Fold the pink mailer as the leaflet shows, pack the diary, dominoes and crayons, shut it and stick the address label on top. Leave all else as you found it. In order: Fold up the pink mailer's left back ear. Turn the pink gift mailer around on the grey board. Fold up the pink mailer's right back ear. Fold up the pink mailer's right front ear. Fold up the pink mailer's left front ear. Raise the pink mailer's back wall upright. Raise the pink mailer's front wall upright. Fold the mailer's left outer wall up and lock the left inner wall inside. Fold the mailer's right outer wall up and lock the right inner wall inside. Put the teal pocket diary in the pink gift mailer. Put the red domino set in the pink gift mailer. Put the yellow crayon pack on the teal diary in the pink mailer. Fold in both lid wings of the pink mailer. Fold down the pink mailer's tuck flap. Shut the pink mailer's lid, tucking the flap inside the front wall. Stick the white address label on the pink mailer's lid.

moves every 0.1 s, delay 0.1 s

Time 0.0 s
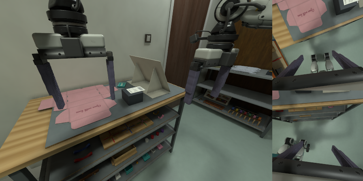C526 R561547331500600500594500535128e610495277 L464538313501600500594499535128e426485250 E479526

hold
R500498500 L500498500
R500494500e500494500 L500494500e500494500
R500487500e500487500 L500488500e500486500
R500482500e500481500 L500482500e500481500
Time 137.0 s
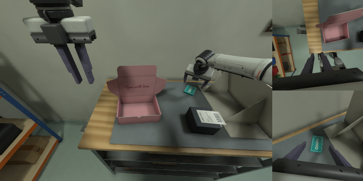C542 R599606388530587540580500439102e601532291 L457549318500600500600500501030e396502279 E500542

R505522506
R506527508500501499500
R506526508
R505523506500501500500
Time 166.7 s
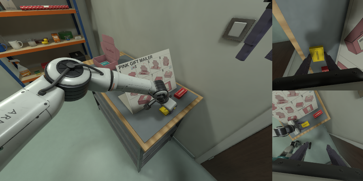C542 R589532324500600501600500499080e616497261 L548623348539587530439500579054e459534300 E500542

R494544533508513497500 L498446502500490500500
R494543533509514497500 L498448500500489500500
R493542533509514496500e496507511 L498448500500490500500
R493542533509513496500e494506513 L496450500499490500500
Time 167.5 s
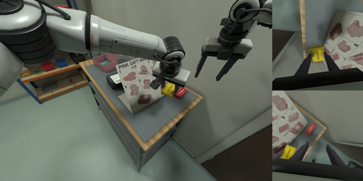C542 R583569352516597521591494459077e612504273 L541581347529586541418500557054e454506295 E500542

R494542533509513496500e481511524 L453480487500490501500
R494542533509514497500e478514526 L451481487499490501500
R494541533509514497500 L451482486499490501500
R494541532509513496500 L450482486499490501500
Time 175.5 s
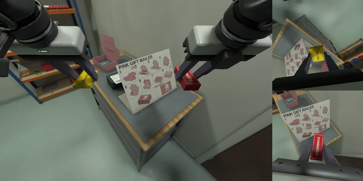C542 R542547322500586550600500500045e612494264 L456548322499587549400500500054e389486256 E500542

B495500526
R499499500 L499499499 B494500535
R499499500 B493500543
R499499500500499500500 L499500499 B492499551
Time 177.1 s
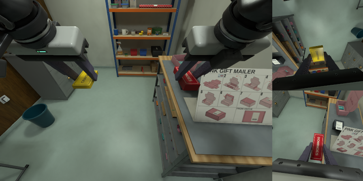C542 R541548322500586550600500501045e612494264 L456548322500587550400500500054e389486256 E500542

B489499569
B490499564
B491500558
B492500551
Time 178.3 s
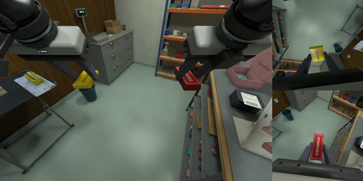C542 R542548322500586550600500501045e613494264 L456548322499587550400500500054e389486256 E500542

B514500495
B518500494
B522499492
B527499491
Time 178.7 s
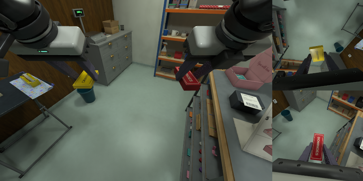C542 R542548322500586550600500501045e613494264 L456548322499587549400500500054e389486256 E500542

R500499500 B531500489
B535500488
B539500486
B543499485
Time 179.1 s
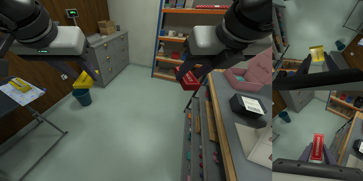C542 R542547322500586550600500501045e613494264 L456548322499587549400500500054e389486256 E500542

B546499484
B549499483
B553499481
B556499480
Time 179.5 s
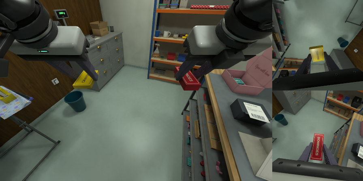C542 R542547322500586550600500501045e613494264 L456548322499587549400500500054e389486256 E500542

R501500501500501500500 B559499479
B562499478
R500500500 B565499477
B567499477
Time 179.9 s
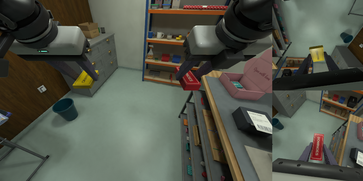C542 R542547322500586550600500500045e613494264 L456548322499587549400500500054e389486256 E500542

B568498476
B570498475
B571498475
B573499475
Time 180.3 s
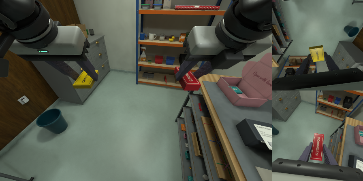C542 R542548322500586550600500500045e613494264 L456548322499587549400500500054e389486256 E500542

B574498474
B575498473
B575498473
B575498474
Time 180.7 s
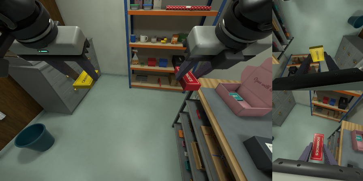C542 R542548322500586550600500500045e613494264 L457548322499587549400500500054e389486256 E500542

B575498474
B574498474
B574499474
B573499474
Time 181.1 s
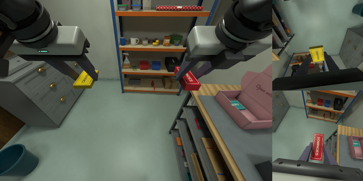C542 R542548322500586550600500500045e613494264 L457548322499587549400500500054e389486256 E500542

B572498474
B570498475
B569498476
B567499477
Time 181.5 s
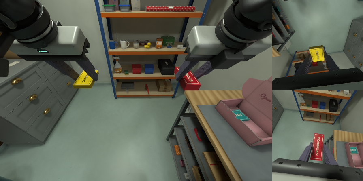C542 R542548322500586550600500500045e612494264 L456548322499587549400500500054e389486256 E500542

B565499477
B562499478
B559499479
B556499480
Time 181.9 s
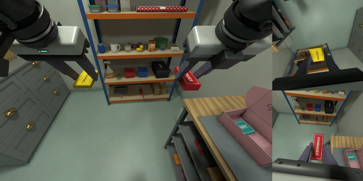C542 R542548322500586550600500500045e613494264 L457548322499587549400500500054e389486256 E500542

B554499481
B551499482
B547499484
B543499485
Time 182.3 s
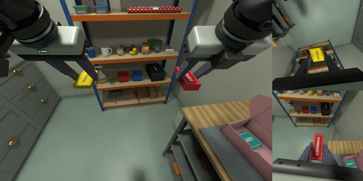C542 R542548322500586550600500500045e613494264 L456548322499587549400500500054e389486256 E500542

B539500486
B535500487
B532500489
B528500491
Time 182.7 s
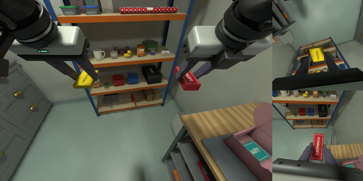C542 R542548322500586550600500500045e613494264 L456548322499587549400500500054e389486256 E500542

B523500492
B518499493
B514499495
R500499499 B510500497
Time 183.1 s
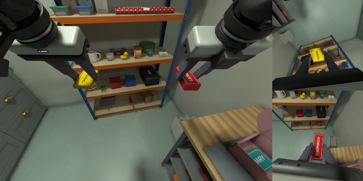C542 R542548322500586550600500500045e613494264 L456548322499587549400500500054e389486256 E500542

B506501498
B502500498
B500500493
B500500485
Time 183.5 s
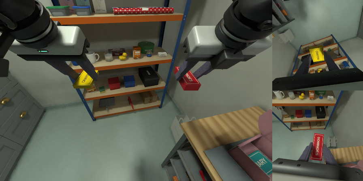C542 R542548322500586550600500500045e613494264 L457548322499587549400500500054e389486256 E500542

B502500477
B503500469
R501500500 B503500461
L501499500 B503500454
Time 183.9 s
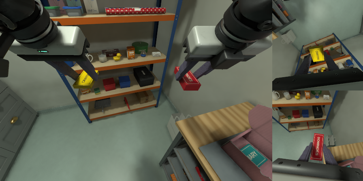C542 R542548322500586550600500500045e613494264 L457548322499587549400500500054e389486256 E500542

B503500448
L501500500 B503500441
B504499436
B505499431
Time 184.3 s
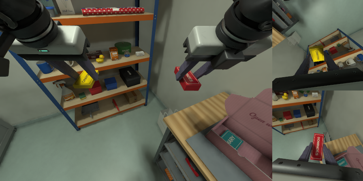C542 R542548322500586550600500500045e613494264 L457548322499587549400500500054e390486256 E500542

B505500427
R501499500 B505500423
B505500421
L501500500501501500500 B505500419
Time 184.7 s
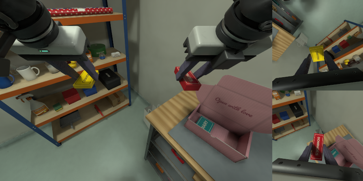C542 R542548322500586550600500500045e613494263 L457548322499587549400499500054e390486256 E500542

B505499418
R500500499 B505499417
L500499500 B505500418
B505500420
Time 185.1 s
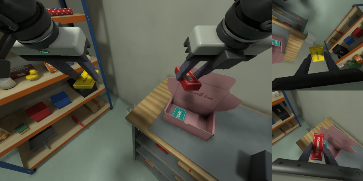C542 R542548322500586550600500500045e613494263 L457548322500587550400499500054e389486256 E500542

B505500422
B505499425
B505499429
B504500434
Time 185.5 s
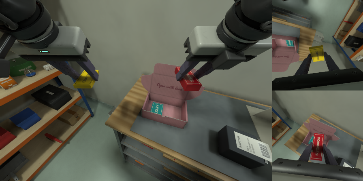C542 R542548322500586550600500500045e613494263 L457548322500587550400499500054e389486256 E500542

R499499500 B503500439
B503500445
B503500452
L499500500 B503500459
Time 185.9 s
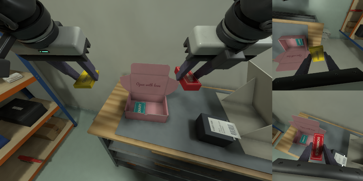C542 R542547322500586550600500500045e613494264 L457548322500587550400499500054e389486256 E500542

R499500500 B503500466
B502500474
B501500482
R499499500 L499499499500499500500 B500500490
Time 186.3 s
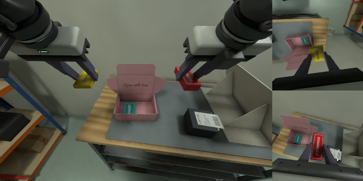C542 R542548322500586550600500500045e613494264 L457548322500587550400499500054e389486256 E500542

hold
hold
hold
hold
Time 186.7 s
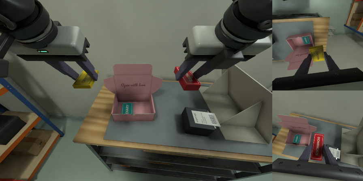C542 R542548322500586550600500500045e612494264 L456548322499587550400499500054e389486256 E500542

R490515507 L489516505
R479530515 L478533511
R474537520 L473541515
R475536519 L474540514
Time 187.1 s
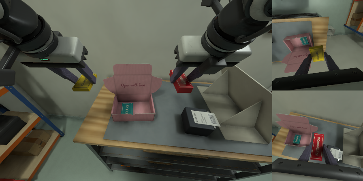C542 R537554325500586550600500500045e608494269 L452554324499587550400499500054e385490257 E500542

R477536517e476505525 L476538512e482530504
R476536518e475507525 L476538512e482532503
R475536519500499500500e474511525 L474539513e482535502
R476536518e473513525 L475538513e485533499
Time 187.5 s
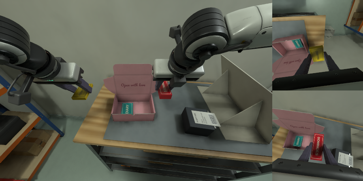C542 R526570333500586550600500500045e597497281 L441572330499587550400499499054e378503258 E500542

R476536518e473515523 L477534511500499500500e487531499
R476535518 L481529509e490525498
R478532516 L485522508
R482527514 L490515506
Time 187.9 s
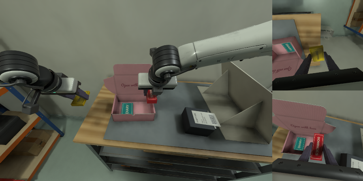C542 R516586341500587550600499500045e585504291 L431587335499587550400499499054e372516258 E500542

R487520510501499501500 L495507502
R491513507 L498502500
R495507504
hold
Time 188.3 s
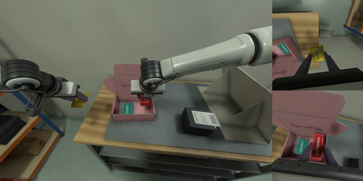C542 R509596346499586550600500501045e578510296 L428591337499587550400499499054e371519257 E500542

hold
hold
hold
R500514499
R499530500
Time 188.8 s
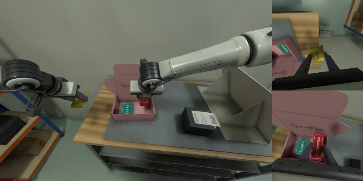C542 R509597346499586551600500501045e577510296 L428591337499587550400499499054e371519257 E500542

R499537500
R500536500
R500535499500500500500
R500534499
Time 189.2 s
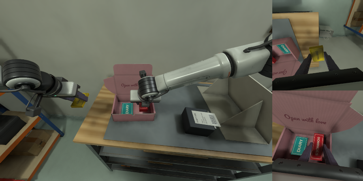C542 R509611346499586550600500501045e575518299 L428591337499587550400499499054e371519257 E500542

R500525499
R500514500
R500506500
R500504500 L500500500
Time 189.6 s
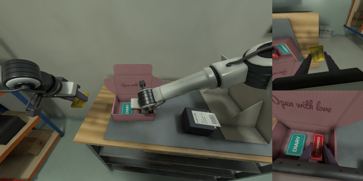C542 R509622346499586550600500501045e573525301 L428591337499587550400499499054e371519257 E500542

hold
hold
R500500500500500500511
hold
hold
